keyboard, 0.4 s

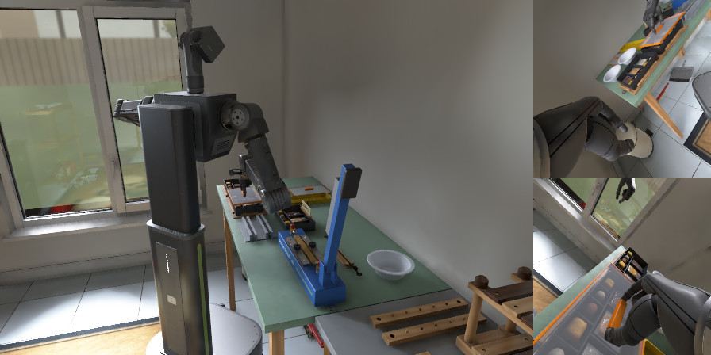R -120 569 1483, 0 100 0, -24 0 97, 30, tips 12 10 105, 12 67 105, 5 38 53, -8 36 47, -18 35 43. L -465 512 1833, 0 100 0, -100 0 2, 5, tips 12 -26 104, 13 -52 106, 5 -36 63, -9 -34 55, -18 -33 50. Base. Camera 652, -1 32 95, 100 2 0

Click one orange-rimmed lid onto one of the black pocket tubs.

R> d6 f7 w5 e1 j1 x15
